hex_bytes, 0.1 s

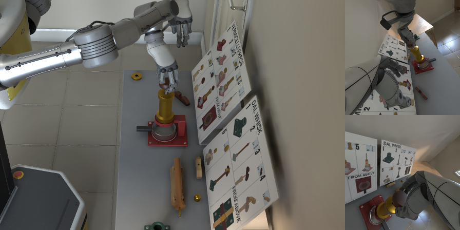R 37 1150 1403, 0 100 -1, 50 -1 -87, 43, tips 14 20 134, 26 80 135, 7 80 135, -11 44 68. L 72 1124 1635, 0 100 0, -34 0 94, 68, tips 12 -9 134, 25 -93 135, 6 -93 135, -11 -44 71. Camera 1397, 3 68 73, 100 -5 0

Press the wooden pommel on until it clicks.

7FC7FC7CD81B7EF7FFBA780480D8008008008008017F3800800800800800800800800800800579800800800800800800800800800800800800
